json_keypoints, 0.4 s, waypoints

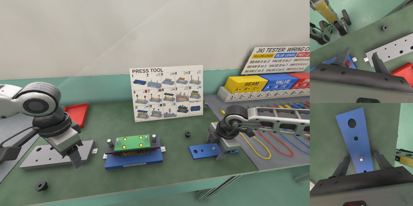R 342 -299 15, 0 0 -100, -100 -3 0, 74. L 307 240 134, -14 10 -99, 58 81 0, 68. Base. Camera 126 -9 477, 78 -8 -62, -10 -99 0
{"right": {"points": [342.1, -298.8, 135.0, 389.3, -297.0, 15.0, 295.3, -300.3, 14.9]}, "left": {"points": [324.3, 228.0, 252.2, 333.0, 275.5, 133.9, 281.9, 204.3, 134.1]}, "base": [0.0, 0.0, 0.000]}

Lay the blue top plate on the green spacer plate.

{"right": {"points": [342.0, -298.7, 135.0, 389.1, -297.0, 15.0, 295.1, -300.3, 14.9]}, "left": {"points": [282.0, 343.5, 234.0, 282.9, 387.8, 114.2, 273.2, 300.8, 113.9]}, "base": [-0.2, -0.1, 0.000]}
